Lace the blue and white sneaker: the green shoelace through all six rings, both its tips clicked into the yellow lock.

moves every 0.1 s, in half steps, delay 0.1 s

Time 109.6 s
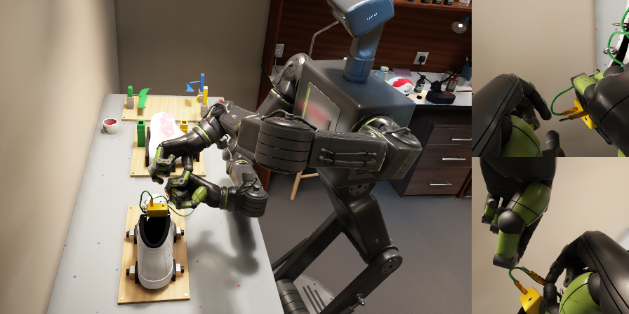C534 R476660429420513442441476577000t517537606i519550608m506545565r490542558l478541552e522675511 L475645425484556419597494478006t517469606i518438608m506457573r490459564l478460558e532591393

R515436490t502508496i502492495m500500499r500500499e455456473 L513436489r500501501
R513438489l501500499e455450473 L513438489r500501501
R513442489501500503500m500500498r500501498e462452474 L512444491500502500500
R512448491507498504500t502510495i502491494e472462480 L507452490500504500500r500500501
R509466496519496508500i502490493e478476495 L500470491503510499500
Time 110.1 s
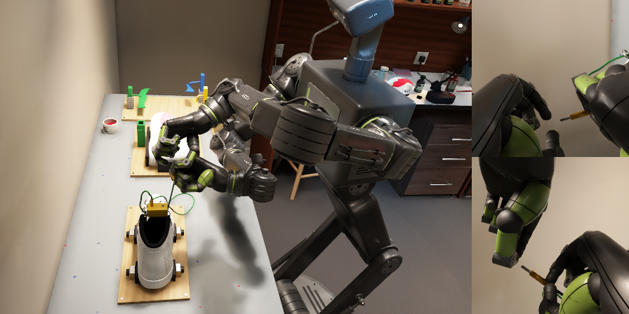C534 R479644426419513442441474576000t517537606i519550608m506545564r490543557l479541552e512664504 L478629422484556419597494476006t517468606i518438608m506457574r490460565l478461559e538581388

R505482498527496513500t502511494 L491488491504516500500
R500492500536496517500i502489492m500500501r500500501e489498517 L483502489504524500500
R499498502543494521500t502512494l500500501e499512527 L480508487505528498500
R500502500548494521500t502513493i502488491e502520533 L478512486508530498500
R500504500549494522500m500500501 L475514487510530499500
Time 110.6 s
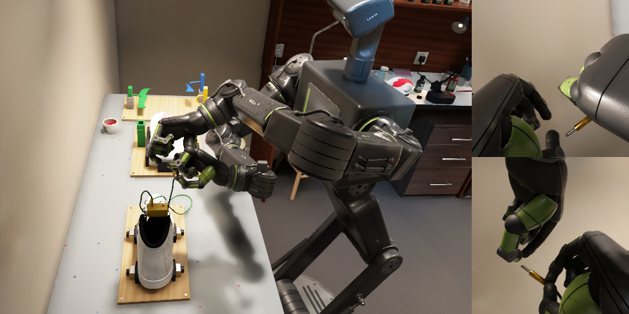C534 R479641425420520443444443560000t517538606i520550608m506545564r490543557l478541552e508662507 L473628419469560426590495458006t517468606i518438608m506457574r490460566l478461559e545582379

R500504500550492525500t502514492i502487490 L477514488510532499500
R499502502550492525500i503486490 L477512488508532498500
R497502501553492524500t503515491i503486489 L477514488508532498500e529522468
R498502499553492524500t503516491i503485489m500500499 L476514489507534499500e530518471
R498504499551492523500t503516490i504485488r500500499l500500499 L479516489510534499500
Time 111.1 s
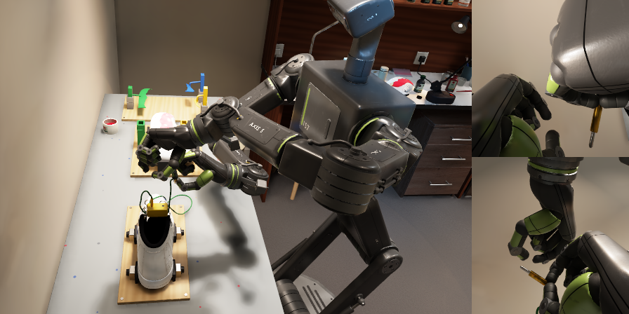C534 R478643424418528449458411519000t517538606i519550608m506545564r490543557l478541552e502658515 L466633415450566444574497432006t517468606i518438608m506457574r490460566l478461559e553589368

R498504499551492523500t503517490i504484488e470460527 L481514489510532499500
R498502499551492523500t503517489i504484487 L481512489510532499500
R496502498551494523500 L480514491508532498500
R496506498551494523500t503516491i504485489m500501499r500501499e473456520 L481516492507532499500
R496504498553492524500t502511494i502489492l500501499 L481514492507532499500
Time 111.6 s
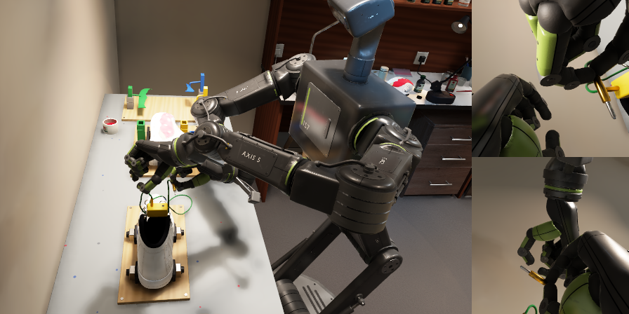C534 R477645424415532458479407471000t517538606i519550608m506545564r490543557l478541551e494648522 L459638413438571467550502413006t517468606i518438608m506457574r490460566l478461559e559593363

R496504498551492523500t502509496i502491494e474446518 L482514490508532498500
R496504498551492523500t502508496 L483512493509532500500
R496504498551492523500 L485514494509532500500
R496504498551492523500e481438506 L487516495508534498500
R495504497551492523500 L488514498508534498500
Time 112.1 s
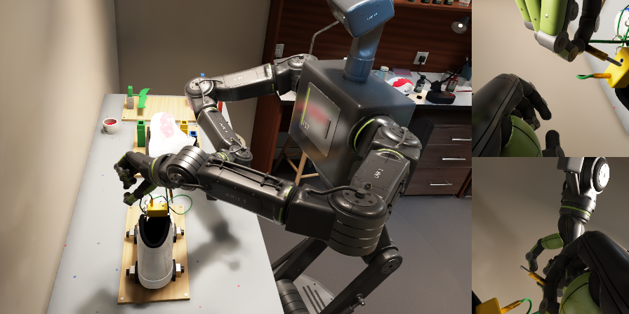C534 R475647423411530467502430429000t517537606i519550608m506545563r490544556l478542550e488634526 L454642411433574492522509403006t517468606i518438608m506457574r490460566l478461559e558603361

R495502497551492523500t502510495 L488514498507534499500
R496504498551494523500t502509496e490436493 L489514499507534499500
R496504498551494523500 L489514499507532499500
R497502496548494521500t502510495i502490493 L491512500507528499500
R495502497542494518500t502509495i502491493 L493510501505526498500
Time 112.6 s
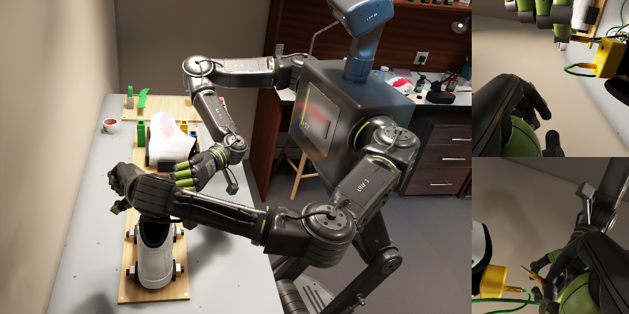C534 R473648422406524474519474405000t517537606i519550608m506545563r490544556l478542550e485617525 L450646410436574519491517402006t517468606i518438608m506457574r490460566l478461559e551616366

R496502500534494514500t502510495i502490493e502448488 L495508502504522500500
R497500501524496511500t502509496i502491494 L498506504503516499500e471500528
R501498503515498506500 L503502504501508498500
R502496501507500504500t502510495i502491493 L502494501500504500500
Rt502509496i502491494
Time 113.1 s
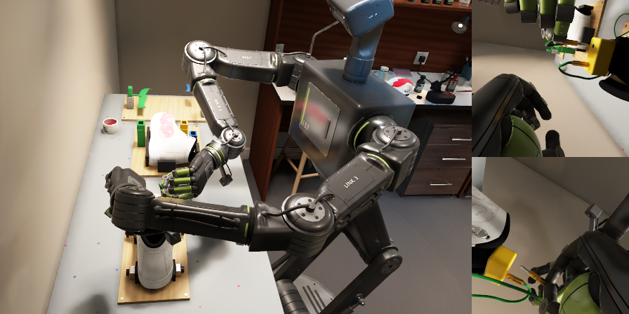C534 R472648422405519476525500403000t517537607i519550609m506545563r490544556l478542550e485605521 L449648411440574531477521405006t517468606i518438608m506457574r490460566l478461559e544618373

R502498501500500500500 L501498503500500500500
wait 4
L503496504
hold
hold
hold
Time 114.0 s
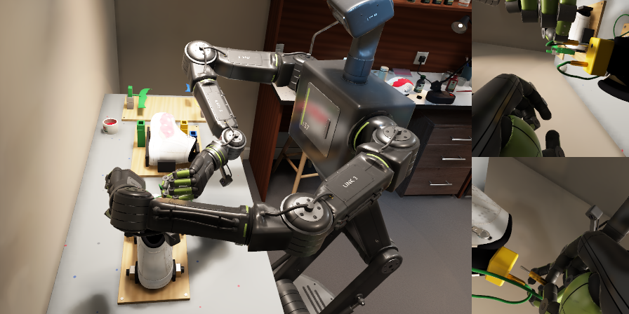C534 R472649421405519476525501403000t517537607i519550609m506545563r490544556l478542550e485605520 L449649411440574531476521405006t517468606i518438608m506457574r490460566l478461559e543618374

R501500503506500501500t503513493i503488491l501499501
R501502503512500502500t503516491i504485489
R501502503511500504500i504485488
R503502504510500503500
R503504504
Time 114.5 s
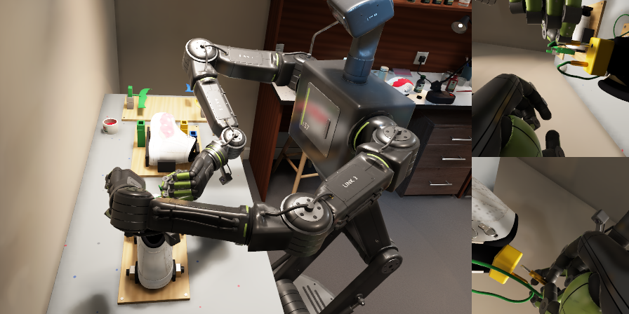C534 R472649421404519477525509403000t517538606i519550609m506545563r490544556l478541551e486602519 L449649411440574531476521405006t517468606i518438608m506457574r490460566l478461559e543618374

R501506503l500501500
R501508503 L503498504
R501508503
R504508502
R504506502t503517489i504484487
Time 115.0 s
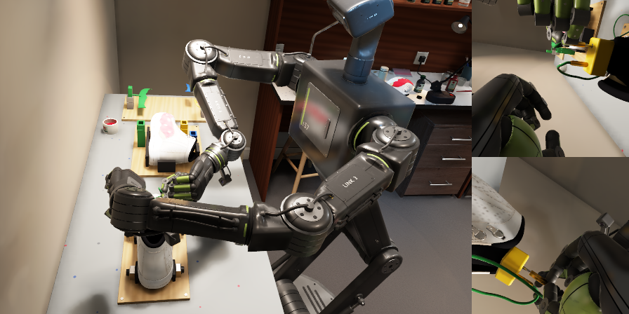C534 R472651422404519478524510404000t517538606i519550609m506545563r490544556l478542551e486603519 L449649411440574531476521405006t517468606i518438608m506457574r490460566l478461559e543618373

Rt504520487i505481484
R501504503t504523484i505479481
Rt505525481i506477478
Rt506527478i507475475
Rt506529475i507473472
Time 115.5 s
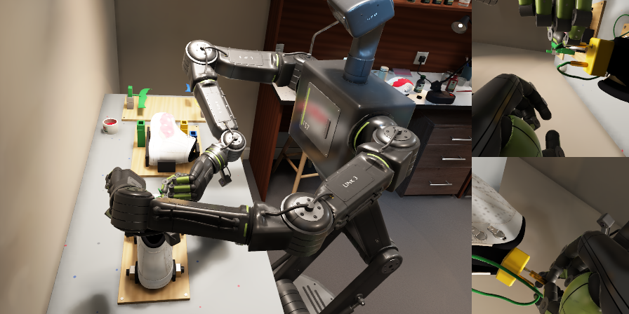C534 R472652421404519478524510404000t517539606i519550608m506545563r490544556l478542551e486604519 L449649411440574531476521405006t517468606i518438608m506457574r490460566l478461559e543618374

hold
R504506502t506529476
R503510504
R503514504
R503516504t506529475
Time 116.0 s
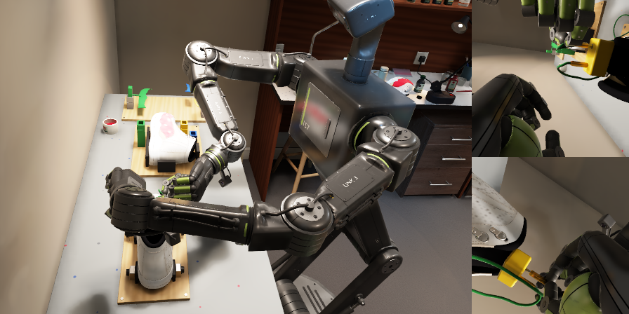C534 R472652422404519478525510404000t517540606i519551608m506545563r490544556l478542551e486604519 L449649411440574531476521405006t517468606i518438608m506457574r490460566l478461559e543618374

R503518504
R503522504
R503524504
R503524504t506528476
Rt506527477i507473474
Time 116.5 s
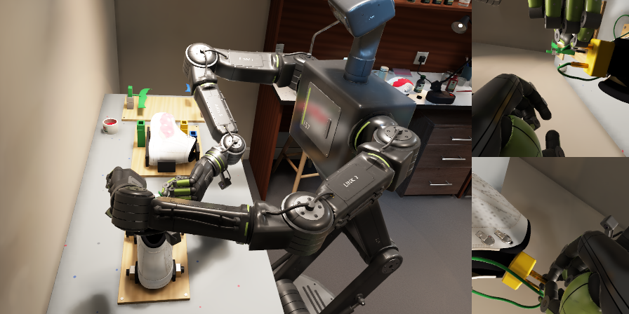C534 R472654422404518478524510404000t517540606i519552608m506545563r490544556l478542551e486606518 L449648411440574531476521405006t517468606i518438608m506457574r490460566l478461559e543618374

Ri507473473
Rt506528476i507472472
Ri508472472
R503510504t507528475
R503504504
R504496502
R504492502
R503492504t506528475
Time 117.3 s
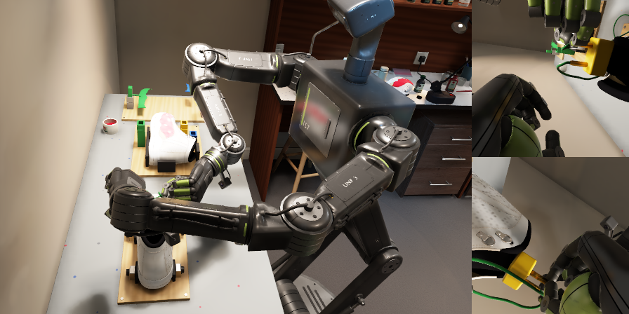C534 R472654422404520478525510404000t517540606i519551608m506545563r490544556l478542551e486606519 L449649411440574531476521405006t517468606i518438608m506457574r490460566l478461559e543619374

R503492504t506525479i507474476m500500499r500500499l500500499
Rt505523481i506475478
Rt506526478i507474475
R503498504t506528475i508472471l501500500
Rm500500501
